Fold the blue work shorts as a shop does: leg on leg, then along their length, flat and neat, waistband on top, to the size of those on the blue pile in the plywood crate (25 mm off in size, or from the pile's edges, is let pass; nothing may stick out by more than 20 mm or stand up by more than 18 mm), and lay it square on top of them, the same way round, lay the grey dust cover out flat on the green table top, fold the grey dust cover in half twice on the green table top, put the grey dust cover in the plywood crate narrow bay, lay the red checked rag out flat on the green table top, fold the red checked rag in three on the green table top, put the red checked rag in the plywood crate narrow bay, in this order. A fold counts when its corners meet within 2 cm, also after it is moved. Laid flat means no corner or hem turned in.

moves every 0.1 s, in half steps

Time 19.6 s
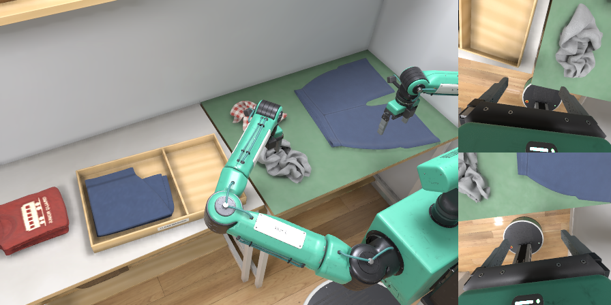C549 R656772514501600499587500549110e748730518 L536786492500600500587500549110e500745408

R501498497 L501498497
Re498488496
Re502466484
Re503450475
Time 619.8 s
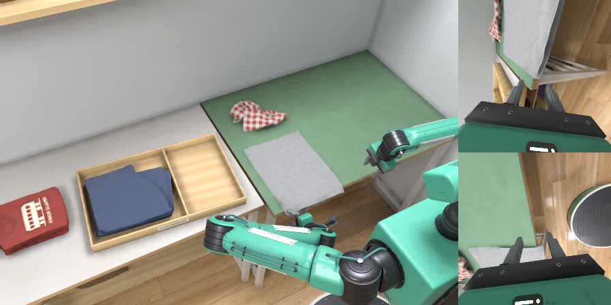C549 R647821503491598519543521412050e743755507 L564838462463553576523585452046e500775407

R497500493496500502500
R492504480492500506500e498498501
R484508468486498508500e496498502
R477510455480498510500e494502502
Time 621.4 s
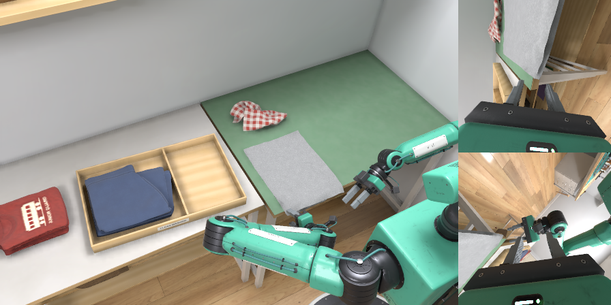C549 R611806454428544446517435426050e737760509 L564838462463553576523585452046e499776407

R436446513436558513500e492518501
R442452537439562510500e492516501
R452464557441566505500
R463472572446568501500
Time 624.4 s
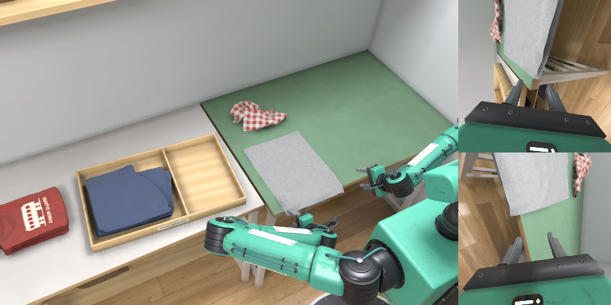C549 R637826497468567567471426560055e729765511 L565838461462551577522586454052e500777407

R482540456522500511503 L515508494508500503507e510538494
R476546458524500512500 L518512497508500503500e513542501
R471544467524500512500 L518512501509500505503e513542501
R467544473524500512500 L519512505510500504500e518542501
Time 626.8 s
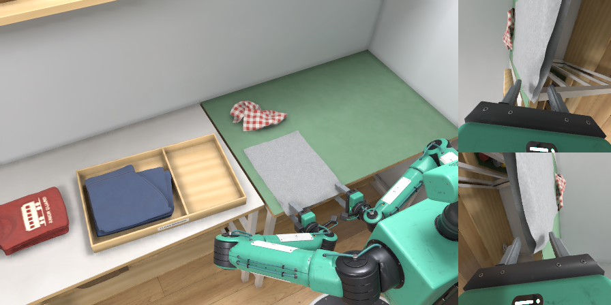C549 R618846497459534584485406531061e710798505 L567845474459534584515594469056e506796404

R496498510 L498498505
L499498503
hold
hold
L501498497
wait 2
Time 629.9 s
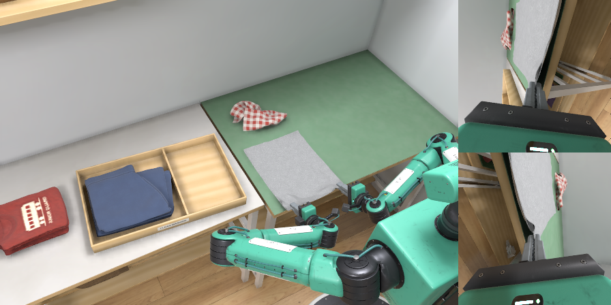C549 R618836497461543581481410539002e711791508 L568836474461544581519590460002e503789405

R501436502478500489500e507454517 L500436500479500491500
R501436502478500489500e507454517 L500436500481500491500
R500434500481500491500e504454516 L501436497481500491500
R500436500481500491500e501454513 L501436497481500491500
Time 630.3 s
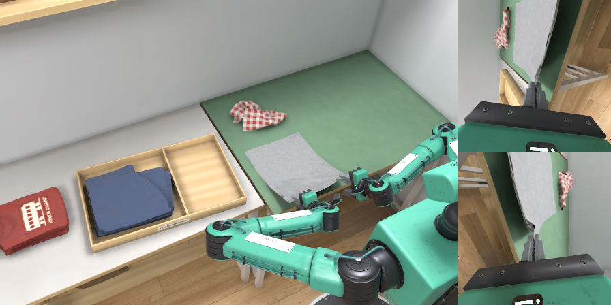C549 R618822498464558573475418552002e712781511 L568823474464558574525582448002e500779406

R500436500481500491500e501454513 L501436497479500491500
R500436500481500491500 L501436497479500491500
R501436497481500491500 L501436497481500491500
R501436497479500491500 L501436497481500491500e494448507
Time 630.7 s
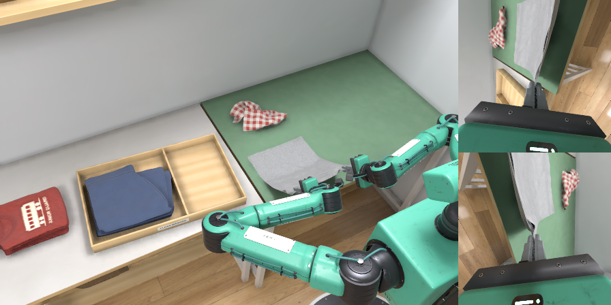C549 R618809498469570565469428563002e712772514 L568810474469570564530572437002e498769407

R501434497479500491500 L503434497479500491500e495446509
R503434497481500491500 L503434497479500491500e499450507
R502434495481502491500 L502434495481500491500e498456505
R502434495484502492500e492458506 L502434495484498492500e500458504
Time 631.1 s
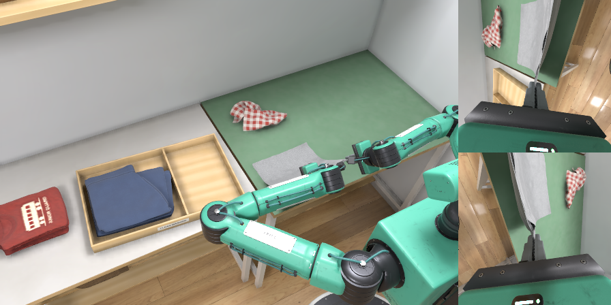C549 R618796498474580554465440572002e711763515 L568796473474580554535560428002e497758408

R504432494486500493500e498438505 L504432494486500493500e502460506
R504424494489500494500 L504426494487500495500
R506428489487500495500 L504428490487500495500
R504424490487500495500e507408495 L503422492487500495500e504446505
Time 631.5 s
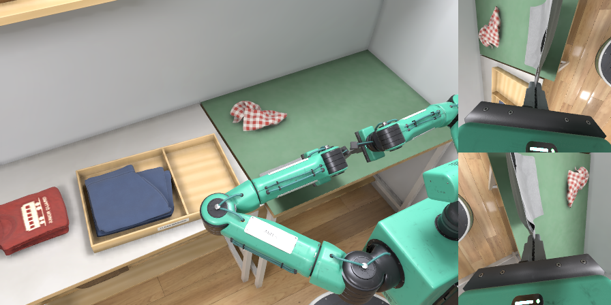C549 R619783497478585547463448577002e710751516 L569783472478586546537551423002e498749410

R504426490487500495500e510402492 L504426490487500495500e503430497
R506424489487500495500e510410487 L505426487489500494500e505432496
R507430486487500495500e504434490 L507430486489500494500e506434493
R507434486489500494500e504442488 L507436486487500495500e509436490
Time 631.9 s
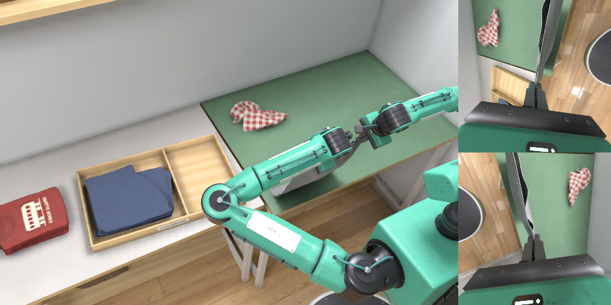C549 R620766494481591538461458582002e711732514 L570766470482591538539542418002e499735409

R508440484489500494500e506440482 L507440486487500495500e510446492
R509446481487500495500e505450485 L508446484487500495500e510454492
R511450478486500493500e502462488 L511450478487500495500e509450490
R517462467484500492500e505460487 L516462465484500494500e507460491
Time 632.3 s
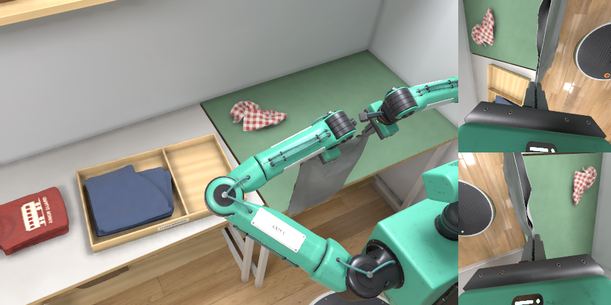C549 R622754491486595529459468585002e712722511 L571754467486595529541532415002e501724406

R521472457484500492500e509460485 L520472455484500492500e505466487
R517494463489500494500e506482493 L518494465487500495500e504476488
R511516478492500497500e501506502 L509514481492498497500e501488491
R504538494492500497500 L504538494494500496500e495510498
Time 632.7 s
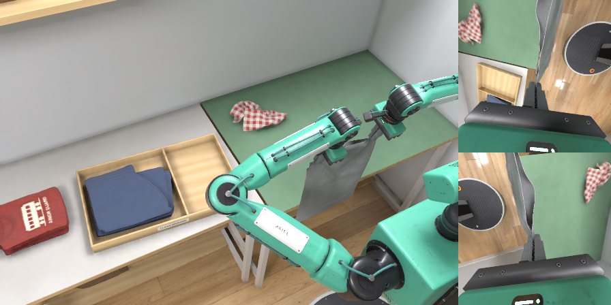C549 R625753484490597521458477588002e713717509 L574753460490597520542523412002e502718404

R502556499 L501556497494500496500
R501572497495500498500 L500572496495500498500
R500572496 L502572495496500500500
R500562496497500499500 L502562495497500499500
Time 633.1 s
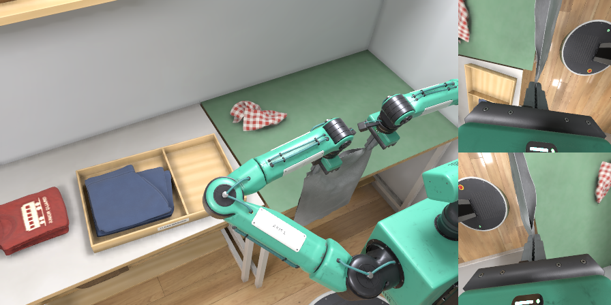C549 R625766484491598517458481589002e713724512 L574766460492598516543518411002e500724405

R503550497497500499500 L503548497
R501526497 L501526497499500498500
R501508497
hold
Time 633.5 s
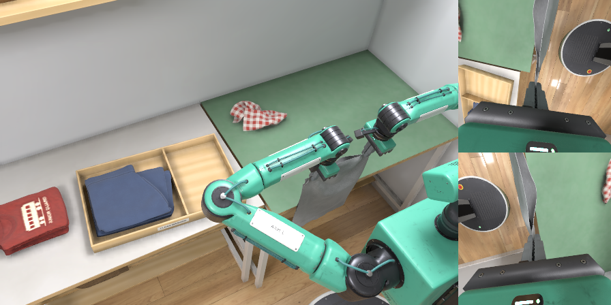C549 R625773484492598516458482589002e713728513 L574773460493599515543517411002e499728405

L501498497
hold
hold
hold
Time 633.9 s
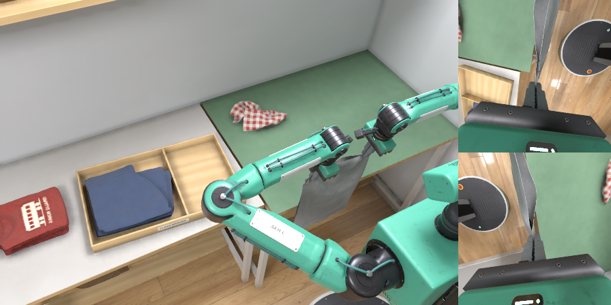C549 R625773484492598516458482589002e713728513 L574773460493599516543517411002e499728405

hold
hold
hold
hold
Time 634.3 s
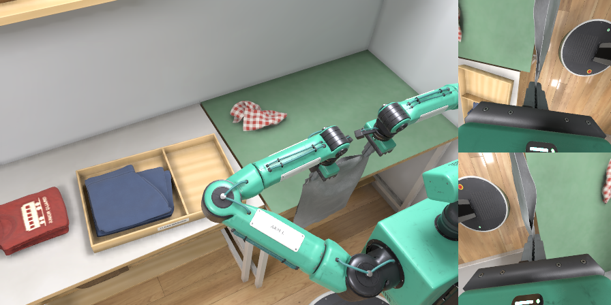C549 R625773484492598516458482589002e713728513 L574773460493599515543517411002e499728405

hold
hold
hold
hold
hold
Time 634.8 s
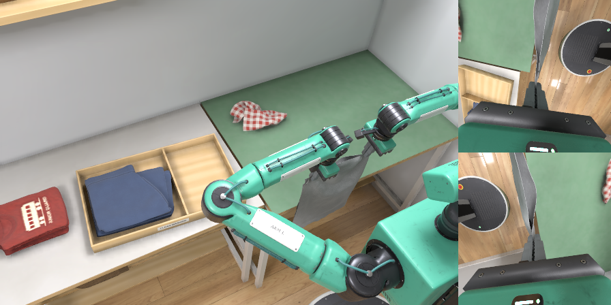C549 R625773484492598516458482589002e713728513 L574773460493599516543517411002e499728405

hold
hold
hold
hold
hold
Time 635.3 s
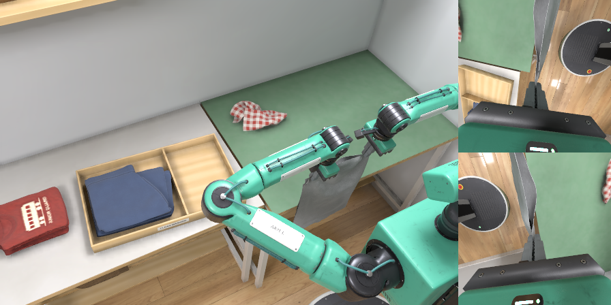C549 R625773484492598516458482589002e713728513 L574773460493599516543517411002e499728405

R499504507 L497504508
R492510518499500498500 L491510519
R485518532497500499500 L483518533497500499500
R481522543497500499500e495516504 L479524543e502514510
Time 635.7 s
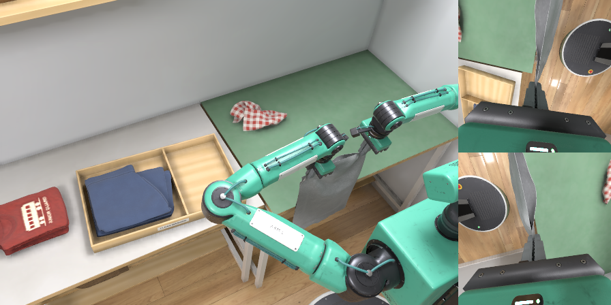C549 R623776489493599515457484589002e713730513 L572776465493599514543516411002e499730406

R481526547497500499500e495518504 L478526550497500499500
R481528547497500499500e493520505 L478526550497500499500
R480528545497500499500 L478526546
R481528547497500499500 L477528549499500498500
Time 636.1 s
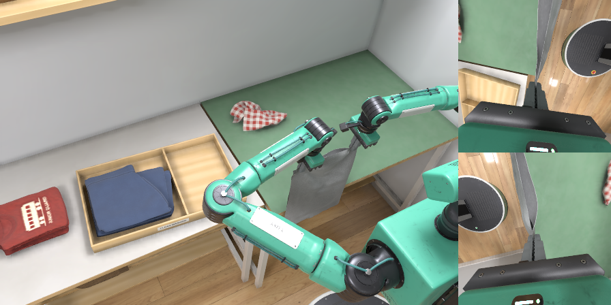C549 R618782499494599512457486589002e711734514 L567782475494599512543514411002e499734409

R481528547497500499500 L477530549497500499500
R481528547497500499500 L477530549497500499500
R480528545 L478528546497500499500
R479530543497500499500 L478528546
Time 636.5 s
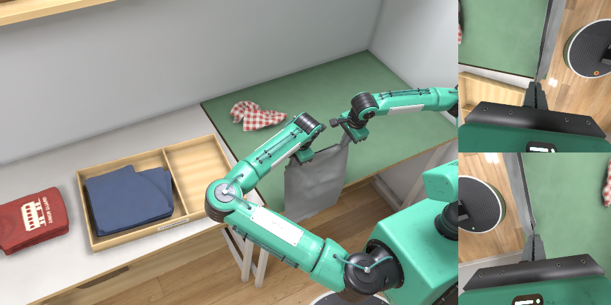C549 R614789509495599510457489590002e709738515 L562789486495599510543511410002e501739413

R479530543 L478530546
R480530545e480514504 L478532546500500500500e511514521
R480532545 L478532546e511514521
R480532545 L478532546e514516522
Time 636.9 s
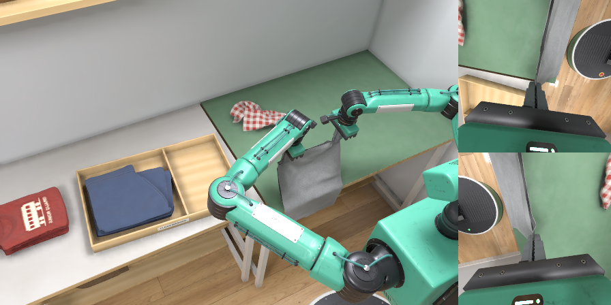C549 R609796519495599509457490590002e705742516 L557796496495599509543510410002e503742417

R480534545 L480534545
R478532546 L479532548
R477532544 L479532548
R479534543e472514501 L478534546
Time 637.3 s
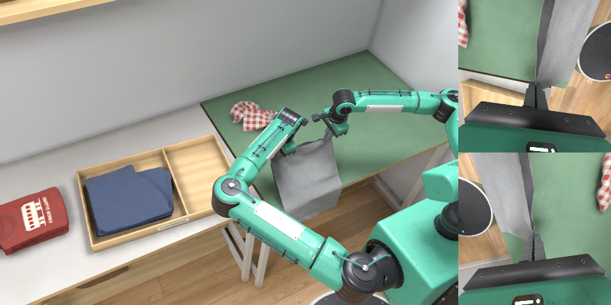C549 R604803529495599509457490590002e700746517 L552803506495599509543510410002e505746421

R479534543 L479534543e519520525
R479534543 L479534543e520516527
R479534543 L478534546
R480534545 L481534547
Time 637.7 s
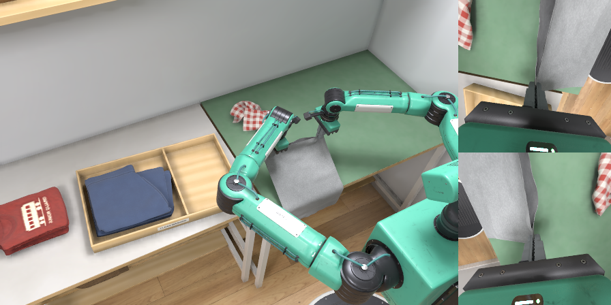C549 R599811538495599509457490590002e694749517 L547811516495599509543510410002e509749426

R482538544 L480538545
R479536543 L478534546
R479534543503500501500 L477534544503500501500
R479534543 L480534545
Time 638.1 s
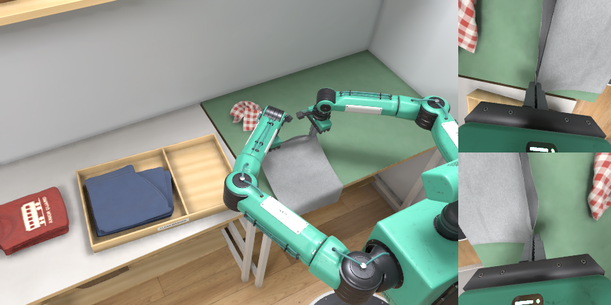C549 R595819548495599510457489590002e687754516 L542819526495599510543511410002e514755432

R480534545504500500500 L480534545e535520533
R479536543 L478534546503500501500e538520534
R479536543503500501500 L478534546e540522533
R479534543503500503500e452522488 L479534543503498503500e544526534
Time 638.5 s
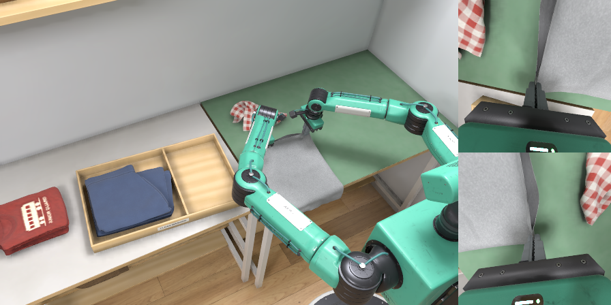C549 R590827558495599511457488589002e679759515 L537827536495599511543512410002e521759438

R483532537 L482530540e543526532
R485524532e453516487 L484526535503500501500e545522529
R490524524e460516486 L488524524e538522523
R490510517503500501500 L492510518503500501500
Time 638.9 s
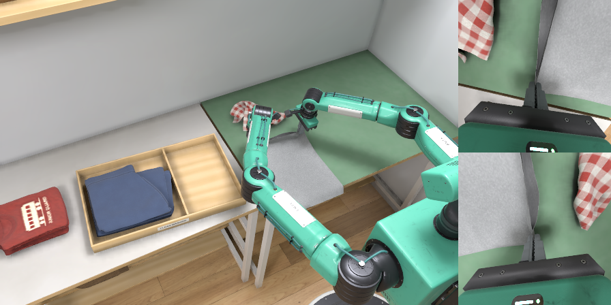C549 R587832564494599512457487589002e672762512 L534832543494599512543513411002e528762444

R498508505
hold
R502496499 L499496498
hold
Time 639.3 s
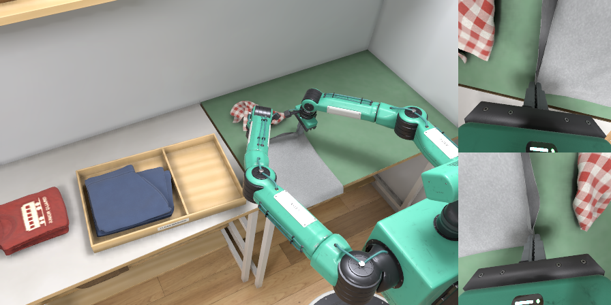C549 R587833565494599513457486589002e670763512 L534833543494599512543514411002e530763444

hold
hold
hold
R501498502
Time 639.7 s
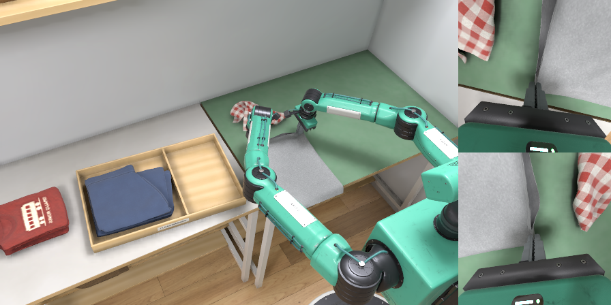C549 R586833565494599513457486589002e670763512 L534833543494599512543514411002e530763445

R499498507 L499496498
R495498509 L500498500
R495496509 L500498500
hold
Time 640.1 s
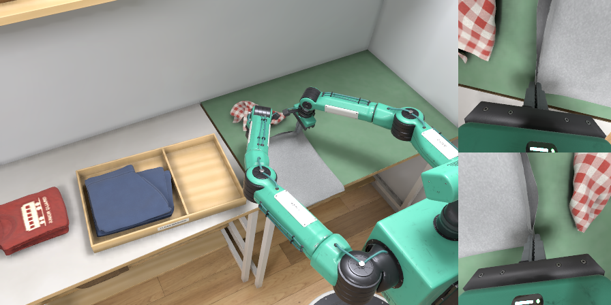C549 R585833567494599512457486589002e667763511 L534833544494599512543514411002e530763445

R501496502
hold
R501498497
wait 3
L503496497
hold
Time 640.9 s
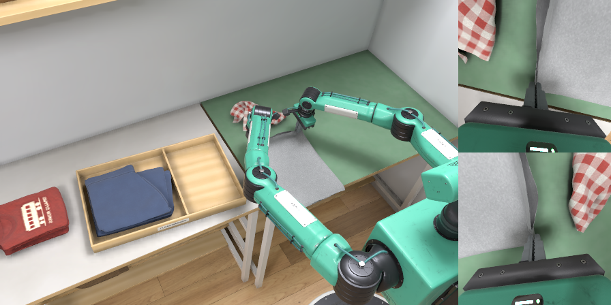C549 R585833567494599513457486589002e667764511 L534833544494599512543514411002e530763445

hold
hold
R505490491 L504492490
R509484481503500501500 L509486479503500501500
R516474470505500502500 L514476466505500502500
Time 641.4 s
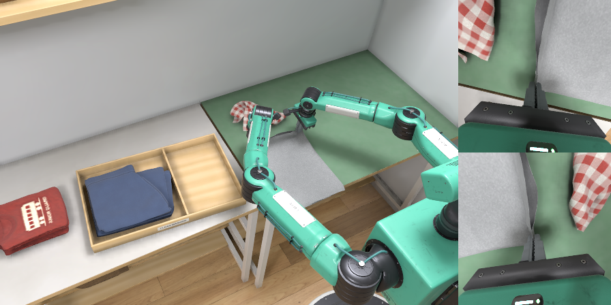C549 R586832566493599513457485589002e670763512 L534832542493599513543515411002e527762443

R518470460505500502500 L519470457505500502500
R521466457505500502500 L522468454504500500500
R522466454503500503500 L522468454504500500500
R523468456505500502500 L522468454505500502500
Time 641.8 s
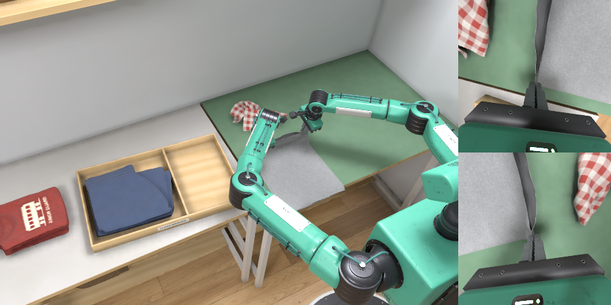C549 R590825558491598518458480588002e681759515 L539826533492598517543519412002e518759435

R521468457505500502500e539480505 L522468454506500504500
R521466457508500503500 L522466454506500504500
R523462456509500505500 L520462455508500503500
R522464454509500505500 L520462455510500502500
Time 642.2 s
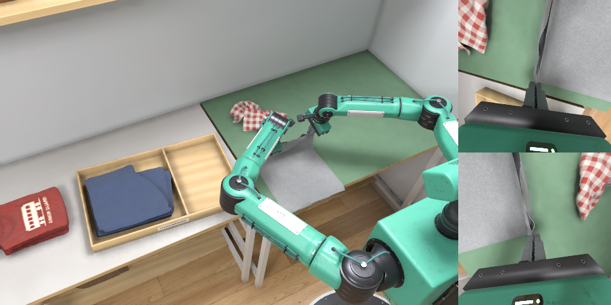C549 R595819549489597523458474587002e691754516 L543819524489597522542525413002e511754428

R520462455509500505500 L520460455510500504500
R520464455510500504500e530478500 L520464455509500505500e481478475
R523468456510500504500e530478500 L522468454509500505500e482478477
R523474456509500505500 L523474456510500504500e484486476
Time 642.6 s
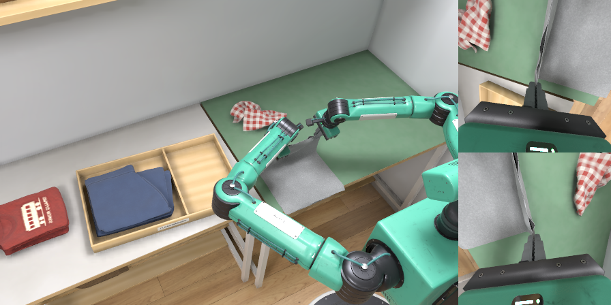C549 R599812540486594530459467585002e699750517 L547812515485595529541533415002e505749421

R521482457510500504500e526492500 L521482457510500504500
R520498459513500505500e523498499 L517500458513500505500e485504478
R517502463516500508500e523498499 L517504463516500508500
R519524462521500509500e521516498 L518524460519500509500
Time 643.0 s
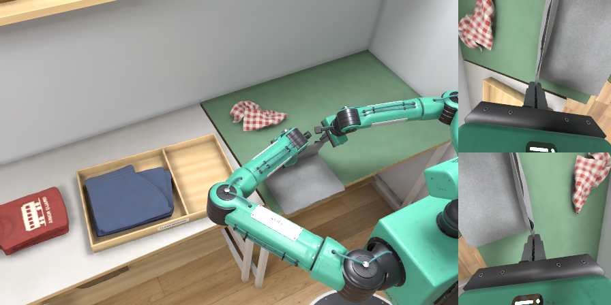C549 R602810532482591537461459582002e705749517 L551810508482591537540541418002e502749416

R518530465522500511500 L518528465522500511500e489520485
R517536463522500511500 L518534465522500511500
R518538465522500511500 L520538464522500511500
R517546463521500509500 L519548462519500509500
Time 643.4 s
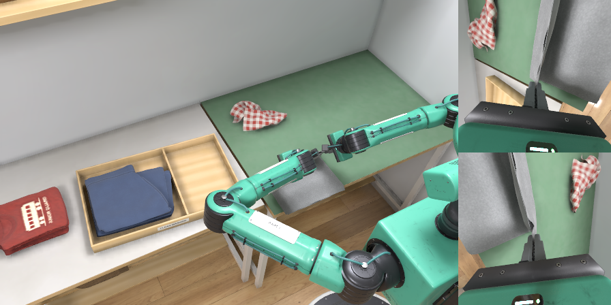C549 R607818524475582552465442574002e709753516 L555818499475582552536557426002e500754413

R516542465521500509500 L516542465521500509500
R517540463521500509500 L515538463522500511500
R517534463522500511500 L516534461522500512500
R519530462522500512500 L519530462522500512500
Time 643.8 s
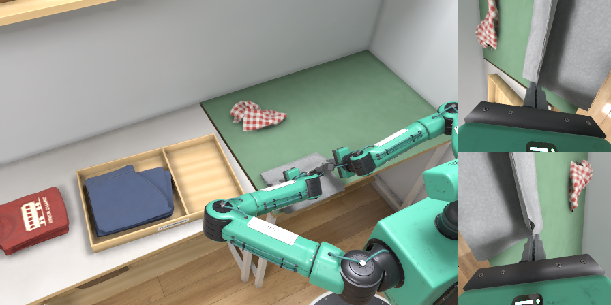C549 R610826516469571563469430564002e709762516 L558826492469571563531570436002e499763411

R519532462524500510500 L519530462522500511500e506542500
R519532462524500510500 L519530462524500510500e507542501
R517528463524500510500 L517528463524500510500
R518524465522500511500 L518524465522500511500
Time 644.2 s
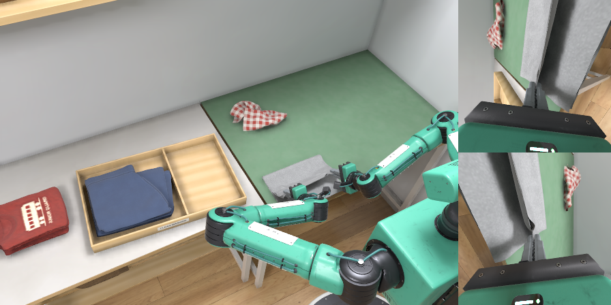C549 R614833509465557574475418552002e708772514 L562833484465557574525582448002e501772411

R515520468519500509500 L515520468519500509500
R512518476514500507500 L512516476514500507500
R508512484509500505500 L508510484509500505500
R505506491 L505504491
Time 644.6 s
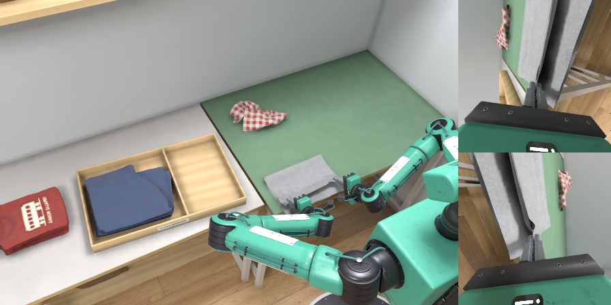C549 R616837504461547579480412543002e706779513 L565837479462547579520588457002e503779411

hold
L501500497
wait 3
L500498500
hold
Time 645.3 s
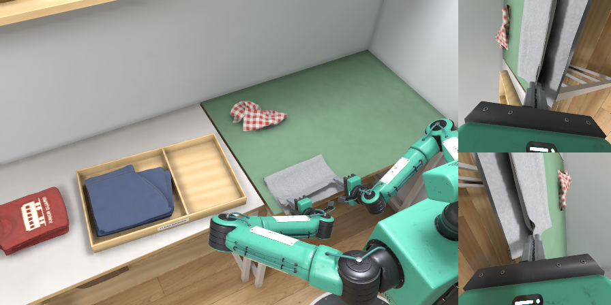C549 R616837503461547579480412542002e706779513 L565837479462547579520588457002e503779411

L500500500
hold
hold
hold
R502500495 L502500495
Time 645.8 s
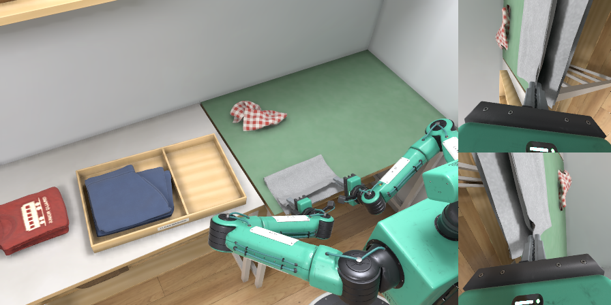C549 R616837503461547579480412542002e706779513 L565837479462547579520588457002e503779411

R503502492499500498500 L503500492499500498500
R506504489497500499500e496498502 L505504487497500499500
R509506485497500499500 L506506484497500497500
R510508483495500498500 L508508484495500498500
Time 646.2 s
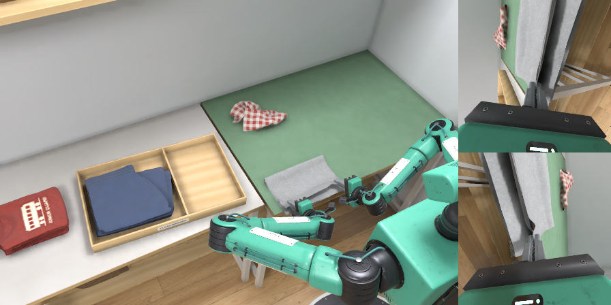C549 R617838502462548579479412544002e706780513 L566838477462549579521587456002e503781410

R508508482495500498500 L508506484495500498500e503498503
R506508484497500497500 L509504485
R507506486497500497500 L507504486497500499500
R506504489 L506504489497500499500
